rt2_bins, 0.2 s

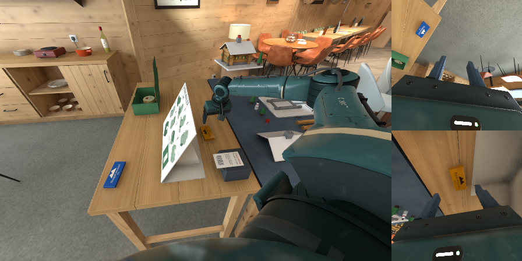R 513 -489 154, 30 -13 -94, 41 91 0, 83. L 429 240 373, 43 0 -90, 0 100 0, 50. Base. Head -38 40. Camera 96 -53 587, 60 -47 -64, -62 -79 0

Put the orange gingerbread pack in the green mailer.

0 142 124 90 128 128 126 62 128 128 128 128 128 128 139 128 128 128 128 128
